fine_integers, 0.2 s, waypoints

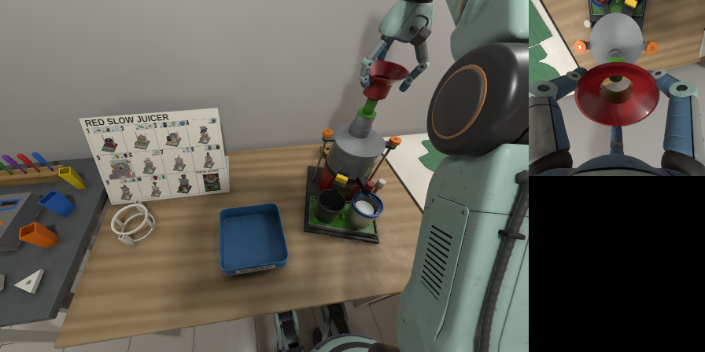R 511 -151 405, 1 0 -100, 73 68 0, 78, tips 0 -53 147, 38 21 146, -39 22 146. Base. Head -8 51. Camera 56 199 644, 62 -9 -78, -14 -99 0
51110,-15069,40462,12541,28708,-13,7845,0,-5297,14651,3835,2145,14584,-3902,2193,14598,0,0,0,-1388,8901

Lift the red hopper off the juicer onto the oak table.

52128,-13484,41362,13953,28170,75,6357,0,-4617,14650,3031,1713,14516,-3066,1595,14561,-20,-14,0,-1361,8901
